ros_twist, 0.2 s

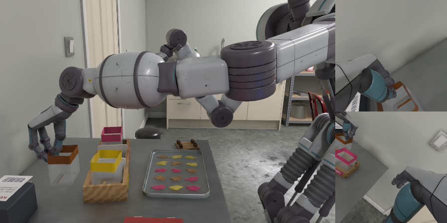R 667 -189 210, 0 0 -100, 100 0 0, 119, tips 21 -14 152, 30 130 154, 6 130 155. L 990 219 84, 0 0 -100, -99 15 0, 0, tips 21 -48 154, 30 -66 156, 5 -64 155. Base. Camera 713 1006 418, -10 -96 -26, -99 10 0

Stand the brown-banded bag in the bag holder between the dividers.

right_twist: {linear: {x: 0.000, y: 0.000, z: 0.000}, angular: {x: 0.00, y: 0.00, z: 0.00}}
right_gripper: {position: 0.119}
right_thumb: {thumb_x: 0.000, thumb_y: 0.000, thumb_z: 0.000}
right_index: {index_x: 0.000, index_y: 0.000, index_z: 0.000}
right_middle: {middle_x: 0.000, middle_y: 0.000, middle_z: 0.000}
left_twist: {linear: {x: 0.000, y: 0.000, z: 0.000}, angular: {x: 0.00, y: 0.00, z: 0.00}}
left_gripper: {position: 0.000}
left_thumb: {thumb_x: 0.004, thumb_y: -0.024, thumb_z: -0.010}
left_index: {index_x: -0.003, index_y: 0.020, index_z: -0.009}
left_middle: {middle_x: 0.004, middle_y: 0.003, middle_z: -0.009}
cmd_vel: {linear: {x: 0.000, y: 0.000}, angular: {z: 0.00}}
